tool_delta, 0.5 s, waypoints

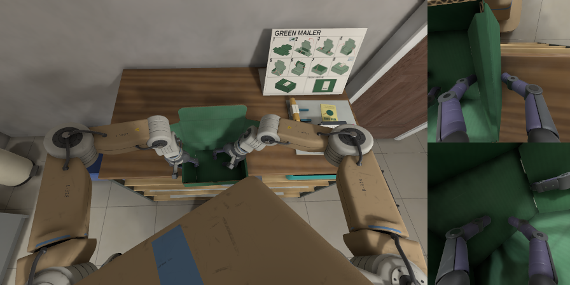R 32 784 278, -47 88 -3, -79 -40 46, 31, tips 0 -23 145, 0 25 146. L -121 784 255, 11 99 1, -99 11 -6, 43, tips 0 12 146, 0 -48 146. Base. Camera 810, 0 91 42, 100 0 0

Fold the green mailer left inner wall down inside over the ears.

R496493512499500500524t500475505i500500500 L500501500500500500457t500480490i500532495 B500500500
